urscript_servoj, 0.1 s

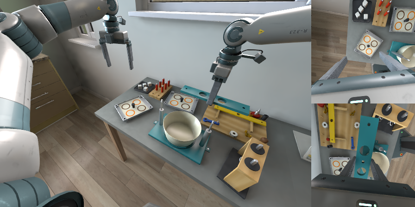R joints 125 24 -118 96 -60 76 -10, 603 -111 246, 1 0 -100, -95 32 -1, 56. L joints 118 44 -105 72 -72 100 -152, 679 388 312, 0 0 -100, 0 -100 0, 128. Torso joints 639. Base. Head 16 41. Camera 138 24 572, 72 21 -66, 28 -96 0
servoj([2.1765, 0.4177, -2.0557, 1.6842, -1.0437, 1.3278, -0.1793]) # right
rq_move(144) # right
servoj([2.0580, 0.7617, -1.8304, 1.2629, -1.2653, 1.7540, -2.6566]) # left
rq_move(0) # left
set_torso([0.639])
set_base([0.000, 0.000, 0.0000])
set_head([0.2802, 0.7142])

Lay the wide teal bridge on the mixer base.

servoj([2.2122, 0.3284, -2.0084, 1.7202, -0.9957, 1.3193, -0.0712]) # right
rq_move(170) # right
servoj([2.0577, 0.7624, -1.8304, 1.2636, -1.2655, 1.7531, -2.6565]) # left
set_base([0.000, 0.000, 0.0005])
